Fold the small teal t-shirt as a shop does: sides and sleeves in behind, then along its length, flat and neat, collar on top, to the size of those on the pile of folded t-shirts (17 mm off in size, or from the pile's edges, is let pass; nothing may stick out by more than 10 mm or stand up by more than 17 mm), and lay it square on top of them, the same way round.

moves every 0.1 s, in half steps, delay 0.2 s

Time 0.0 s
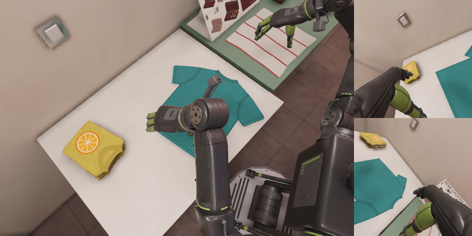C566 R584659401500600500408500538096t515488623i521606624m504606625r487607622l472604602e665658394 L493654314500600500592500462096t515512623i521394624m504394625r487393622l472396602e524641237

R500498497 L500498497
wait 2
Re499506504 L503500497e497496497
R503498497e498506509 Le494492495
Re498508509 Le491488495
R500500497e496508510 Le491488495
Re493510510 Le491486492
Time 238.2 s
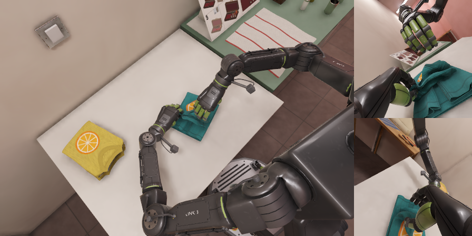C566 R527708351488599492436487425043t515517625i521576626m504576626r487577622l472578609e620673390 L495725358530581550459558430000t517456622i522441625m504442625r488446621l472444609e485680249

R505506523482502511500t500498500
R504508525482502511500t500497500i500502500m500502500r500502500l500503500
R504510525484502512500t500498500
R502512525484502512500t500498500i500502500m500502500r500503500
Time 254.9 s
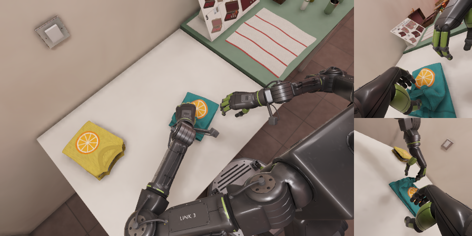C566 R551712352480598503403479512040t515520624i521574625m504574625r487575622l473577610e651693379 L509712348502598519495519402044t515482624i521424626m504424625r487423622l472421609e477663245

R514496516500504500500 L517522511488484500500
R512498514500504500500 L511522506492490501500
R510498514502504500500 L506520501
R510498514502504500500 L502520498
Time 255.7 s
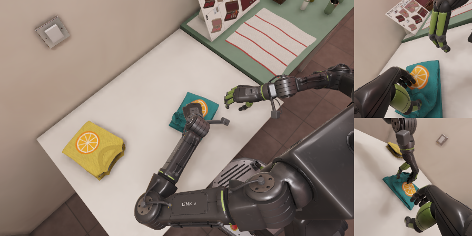C566 R555712359480598504404480518040t515520624i521574625m504574625r487575622l473577610e657690380 L514722352499600507510507401044t515483624i521424626m504424625r487423622l472421609e480673257

hold
R502498498
hold
hold
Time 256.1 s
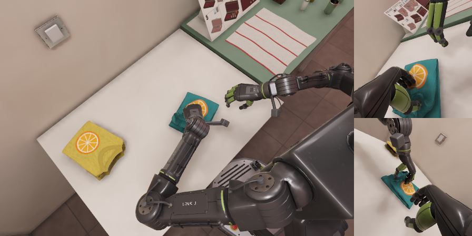C566 R556711360480598504404480519040t515520624i521574625m504574625r487575622l473577610e658690380 L514724352499600507510507401044t515483624i521424626m504424625r487423622l472421609e481674256

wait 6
L500500500490500498500t500497500i500502500m500501500r500506500l500507500
L500500500480500499500t500492499i500505499m500502499
L500500500476500498500t500498500i500501500m500501500r500506500e494490542
L500500500476500498500t500493499i500504499m500503500r500503500l500503500
L502500498480500499500t501488498i500507499m500504500r500502500
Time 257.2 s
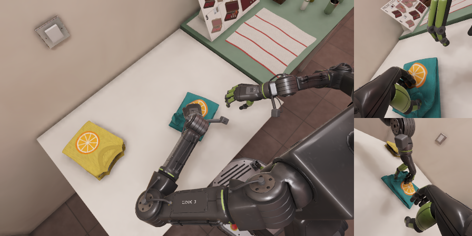C566 R556711360480598504404480519040t515520624i521574625m504574625r487575622l473577610e658690380 L514724351500600498510497401038t515478624i521427625m504425625r487428622l472427609e480673262

L503498496488502498500t501484496i500509498m500505499r500502500
L501500494494500499500t501487497i500508499m500505499r500503500l500503500
L501500494496500499500t500491498i500506499m500505499r500504500l500504500
L503500496496500499500t500495499m500505499r500504500l500504500
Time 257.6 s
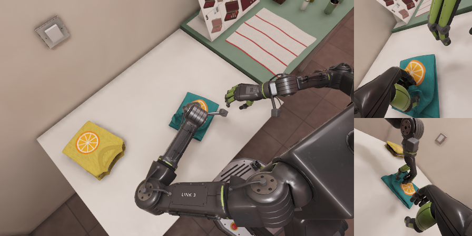C566 R556711360480598504404480519040t515520624i521574625m504574625r487575622l473577610e658690380 L514725351502599485509485402019t516466622i521434624m504429625r488431622l472429609e480672266

L503498496t500496500i499504500m500504500r500504500l500504500
L503498496t500497499i499504500m500504500r500504500l500503500
L501498494t500497499l501503500
L501498492504500501500t500496499i500504499m500504500r500504500l501504500
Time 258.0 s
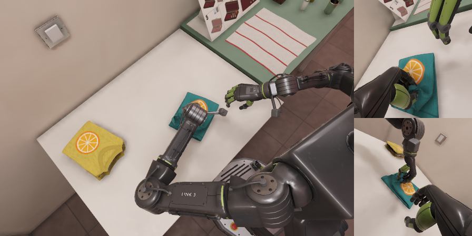C566 R556711360480598504404480519040t515520624i521574625m504574625r487575622l473577610e658690380 L514725350502598483510483402009t516460620i521439623m504434624r488435622l472433609e480672267

L501498492510500502500t500496499i500504499
L501498492512500502500
L503498492514500502500t500495499i500504499m500503499r500502500l500502500
L503498494514500502500
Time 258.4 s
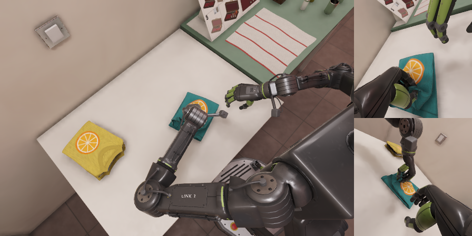C566 R556711360480598504404480519040t515520624i521574625m504574625r487575622l473577610e658690380 L514725349502599486510486401004t516458620i520441624m504438624r488440622l473438609e480672264

L503498494512500500500i500505499r500502500l500502500
L501498496508500501500t501495499m500503500r500502500
Lt501494498
L502498498i500506498m501503499r500502500l500501500
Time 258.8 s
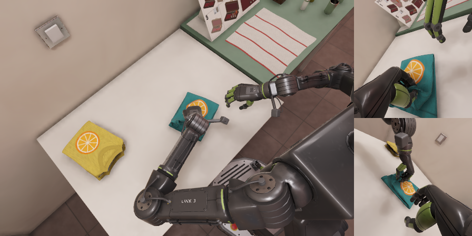C566 R556711360480598504404480519040t515520624i521574625m504574625r487575622l473577610e658690380 L514725348501600497510497401002t516457621i521442624m504439624r488442622l473440609e480673258

Lt500493498i500507498m501504499l500502500
hold
Lr500501500
Lt500492497i500507498m500504499r500502500l500501500
Li500508498l500501500
L503496496502502498500
L503492494506504499500m500505498r500501500l500501500
